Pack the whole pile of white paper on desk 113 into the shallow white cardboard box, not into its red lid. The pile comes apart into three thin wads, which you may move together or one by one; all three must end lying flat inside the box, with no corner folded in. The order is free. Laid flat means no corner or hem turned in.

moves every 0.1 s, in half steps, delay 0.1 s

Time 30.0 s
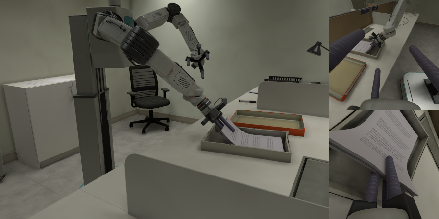C516 R572609519565572475565430471018e477507475 L549540609490522403402479506116e515455727

R494522502
R496510501
hold
hold
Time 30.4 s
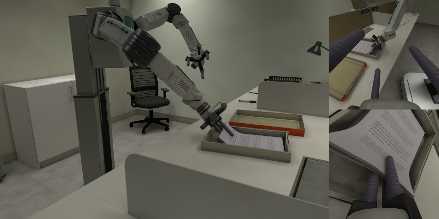C516 R571612519565572475566431471018e477508476 L549540609490522403402479506116e515455727

hold
R500498500501500502510
R502498499501500502526
R502496499
R500492500501500502517
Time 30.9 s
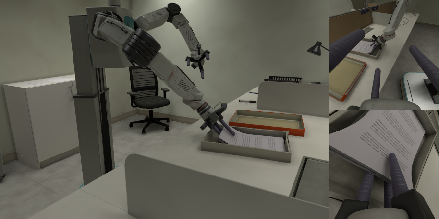C516 R572612519564573476566431471044e477508476 L549540609490522403402479506116e515455727

R489492505
R478492511500500500503
R469488515
R466482514e487500492
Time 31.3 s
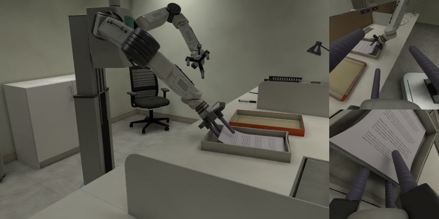C516 R568611521564573476567432470055e476507475 L549540609490522403402479506116e515455727

R466474514
R468464513500500500511
R474452511
R475446510500500503524
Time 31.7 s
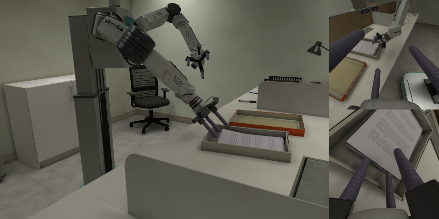C516 R561603524564573476567432470066e472504472 L549540609490522403402479506116e515455727

R483432507
R489422505502500503527
R492422503502502503500e481470487
R496430501501500504510e483476490
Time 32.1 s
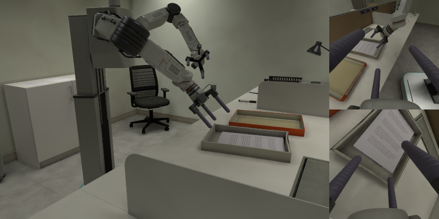C516 R558587525562575477568433469109e467497468 L549540609490522403402479506116e515455727

R497450500500500503500
R498470501
R498484501
hold
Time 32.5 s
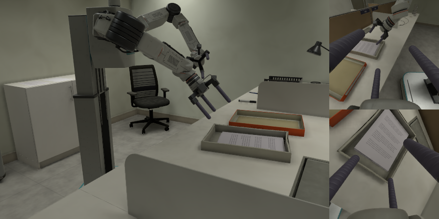C516 R558580525561575476569434470116e465494467 L549540609490522403402479506116e515455727

R498498501
hold
hold
hold
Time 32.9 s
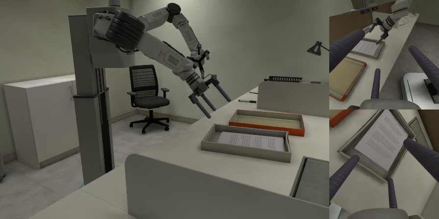C516 R558580525561575476569434470116e465494467 L549540609490522403402479506116e515455727

hold
hold
hold
hold
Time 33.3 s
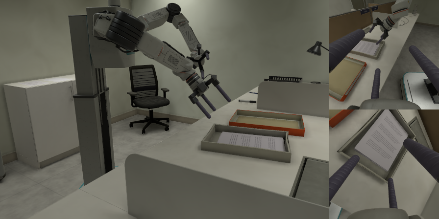C516 R558580525561575476569434470116e465494467 L549540609490522403402479506116e515455727

done
